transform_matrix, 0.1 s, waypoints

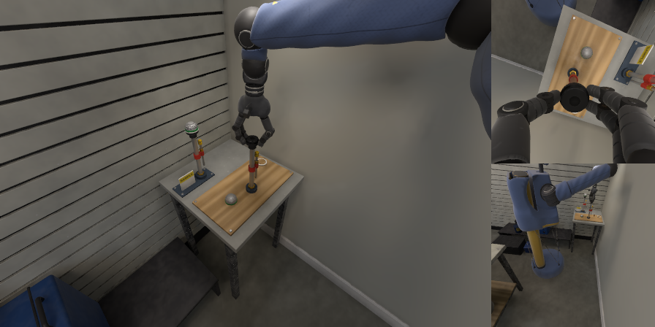R 758 112 1048, 0 0 -100, 22 98 1, 42, tips 0 -32 176, 15 32 178, -15 32 177. Base. Head 11 40. Camera 141 14 1463, 75 15 -65, 20 -98 0
matrix: -0.977 0.215 0.004 0.758 0.215 0.977 0.005 0.112 -0.003 0.005 -1.000 1.048; gripper: 0.042; thumb: 0.000 -0.032 0.176; index: 0.015 0.032 0.178; middle: -0.015 0.032 0.177
base: 0.000 0.000 0.000
head: 0.200 0.702

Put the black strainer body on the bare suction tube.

matrix: -0.805 0.594 0.004 0.757 0.594 0.805 0.004 0.113 -0.001 0.005 -1.000 1.048; gripper: 0.027; thumb: 0.000 -0.014 0.170; index: 0.015 0.017 0.174; middle: -0.015 0.018 0.173
head: 0.193 0.705
